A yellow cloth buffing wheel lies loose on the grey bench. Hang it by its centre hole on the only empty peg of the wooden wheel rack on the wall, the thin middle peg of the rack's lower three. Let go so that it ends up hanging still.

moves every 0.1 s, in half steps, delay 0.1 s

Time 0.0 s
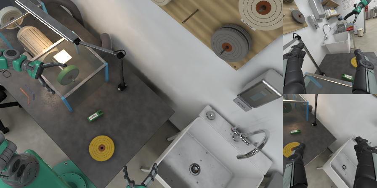C569 R535751249522550584591458501126t500425646i512574647m488574647e473687159 L431749358593507464465540416126t500575645i512426647m488426647e339720332

hold
Lt500502499i500498499m500498499
Lt500510494i500490495m500490495
Lt500519488i500480489m500480489
Lt500523483i500475484m500475484
Lt500519485i500480486m500480486
Lt500511490
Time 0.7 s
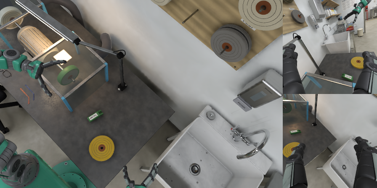C569 R535751249522550584591458501126t500425646i512574647m488574647e473687159 L431749358593507464465540416126t500595633i512406635m488406635e339720332

hold
hold
L501500499
L505504491
L512510481
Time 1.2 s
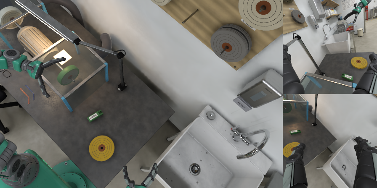C569 R535751249522550584591458501126t500425646i512574647m488574647e473687159 L432750358593507464465540416126t500602626i512398629m488398629e339720332

L520518467500500503500
L530526454502500507500
L536536444503500514500
L541546432504500520500
L544554432505498530500
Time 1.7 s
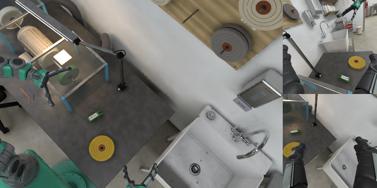C569 R535751249522550584591458501126t500425646i512574647m488574647e473687159 L439757347592514464462539416126t500602626i512398629m488398629e339720327

L546558430505498535500
L543558433507498537500
L543562433506500538500
L543566433507500539500
L540566439508498538500
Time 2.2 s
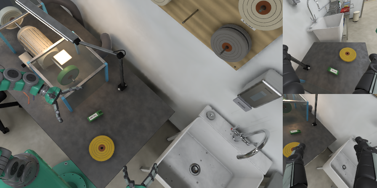C569 R535751249523550584591458501126t500425646i512574647m488574647e473687159 L451774328584543466452529417126t500602626i512398629m488398629e350709318

L540568439507498537500
L539572441507498537500e604462468
L538574442507498537500
L536576444507498537500
L538576445507500537500
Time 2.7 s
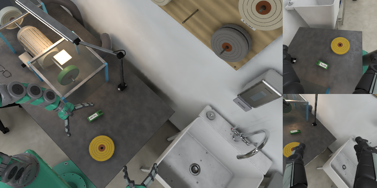C569 R535751249523550584591458501126t500425646i512574647m488574647e473687159 L462796311563572471445516418126t500602626i512398629m488398629e381699309

L536578449507500537500
L535582451507498537500
L534586452508498535500
L531590452507498528500
L528596455505498521500
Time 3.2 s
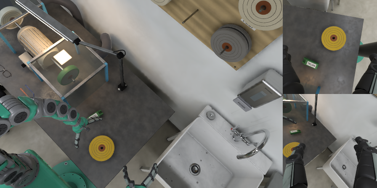C569 R535751249523550584591458501126t500425646i512574647m488574647e473687159 L470816299539589476442504418126t500602626i512398629m488398629e410699302

L524596460502500513500
L522590468
L513582477
L509572484
L507560490
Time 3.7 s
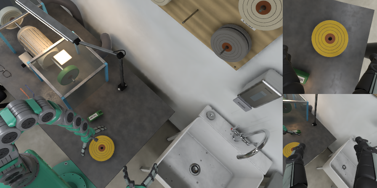C569 R535751249523550584591458501126t500425646i512574647m488574647e473687159 L475840291532592477442500418126t500602626i512398629m488398629e429715307

L505546494
L501534496
L500524500
L500512500
hold
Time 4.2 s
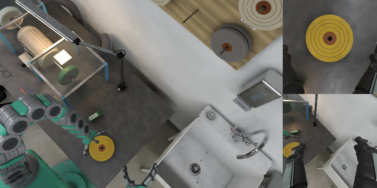C569 R535751249522550584591458501126t500425646i512574647m488574647e473687159 L476851290532592477442500418126t500602626i512398629m488398629e432727315

hold
hold
L501510501
L503522500
L503536500500498503500
L501548501
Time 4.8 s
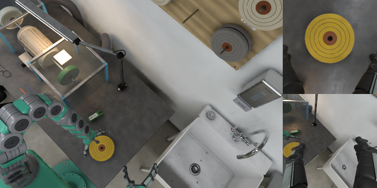C569 R535751249522550584591458501126t500425646i512574647m488574647e473687159 L476853289532592477442500418126t500602626i512398629m488398629e433730317

L500550503
L501540501
L500530500
L500522500
hold
